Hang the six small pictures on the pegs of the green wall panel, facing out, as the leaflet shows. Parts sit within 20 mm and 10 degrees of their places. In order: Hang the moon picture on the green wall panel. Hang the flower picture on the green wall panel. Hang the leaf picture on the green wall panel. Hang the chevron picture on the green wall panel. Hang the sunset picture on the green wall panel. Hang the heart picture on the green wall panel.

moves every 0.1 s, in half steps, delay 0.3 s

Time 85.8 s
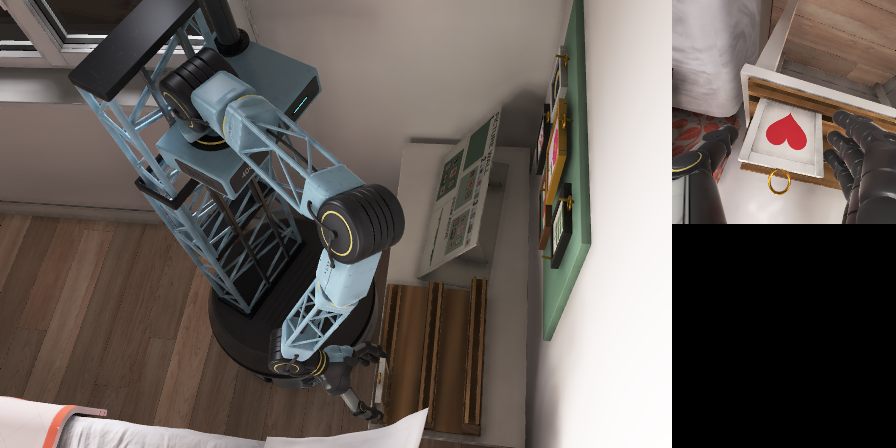C559 R466897363561579492498513599117t500429677i530571678m500569678r470569678e476742389

R501496504t500505500i500495500m500495500r500495500
R501492507t500509500i500492500m500492500r500492500
Rt500511500i500490500m500490500r500490500
Ri500489500m500489500r500489500
Rt500494500i500489500m500489500r500497500
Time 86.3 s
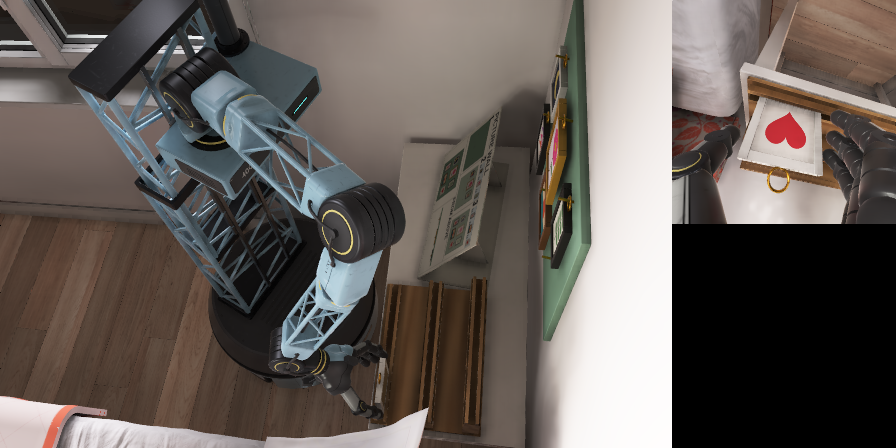C559 R466897364561579491498513599112t500431676i530566678m500566679r470566678e477741389

Ri500489500m500489500r500502500
Rt500502500i500499500m500500499r500499500
Rt500518500i500495500m500496500r500491500
Rt500529498i500490499m500491499r500484499
Rt500528498i500487499m500487499r500482499
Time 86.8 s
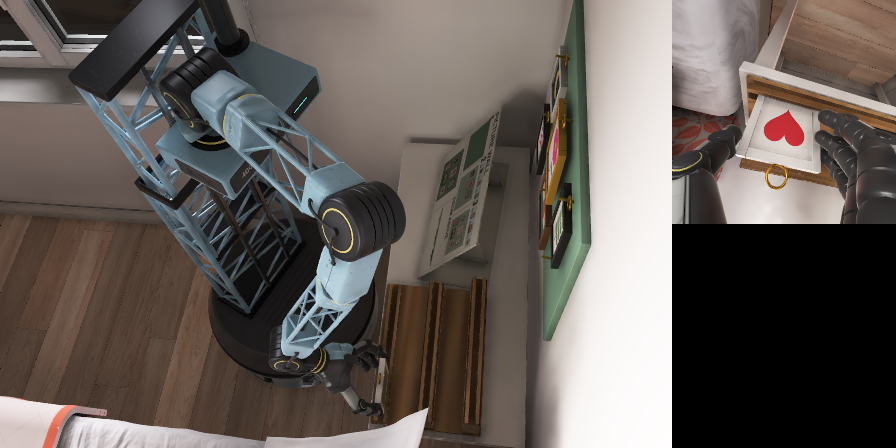C559 R466896364561579491498513599098t500430676i530552678m500552678r470562678e477740390

Rt500526498i500489499m500488499r500476499
R500498500t500525498i500491499m500490499r500469499
R500486500t500525497r500467498
R500472500m500493499
R503450500
